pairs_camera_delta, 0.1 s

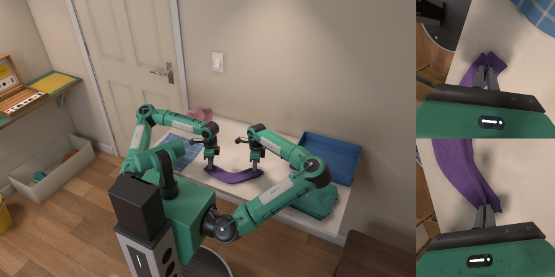R 231 148 1602, 3 85 52, 19 -52 83, 4. L 14 138 1639, 3 84 54, 20 -53 82, 9. Base. Camera 1952, -5 -78 -63

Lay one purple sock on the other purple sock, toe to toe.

R: position x=+4 y=-1 z=+21 rotation rx=-2.7 ry=-0.1 rz=+0.4 grip=+25 | L: position x=+3 y=-1 z=+21 rotation rx=-2.7 ry=-0.1 rz=+0.4 grip=+20 | base forward=+0 left=+0 turn_left=+0.0
